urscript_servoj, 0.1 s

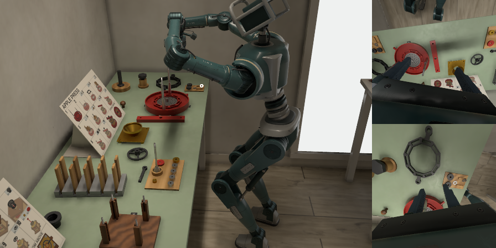R joints 111 18 -126 47 -57 85 68, 619 -224 192, 0 -2 -100, -74 -67 1, 44. L joints 123 39 -92 102 -61 103 -114, 398 152 330, 0 0 -100, 0 100 0, 110. Torso joints 327. Base. Camera -407 1638 973, 40 -77 -51, -90 -44 -4
servoj([1.9383, 0.3220, -2.1913, 0.8260, -0.9924, 1.4798, 1.1941]) # right
rq_move(152) # right
servoj([2.1514, 0.6784, -1.6030, 1.7722, -1.0584, 1.8013, -1.9945]) # left
rq_move(0) # left
set_torso([0.327])
set_base([0.000, 0.000, 0.0000])

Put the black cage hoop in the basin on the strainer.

servoj([1.8845, 0.3479, -2.1725, 0.8385, -1.0376, 1.4332, 1.4655]) # right
servoj([2.1511, 0.6794, -1.6030, 1.7726, -1.0584, 1.8013, -1.9948]) # left
set_base([0.000, 0.000, 0.0001])
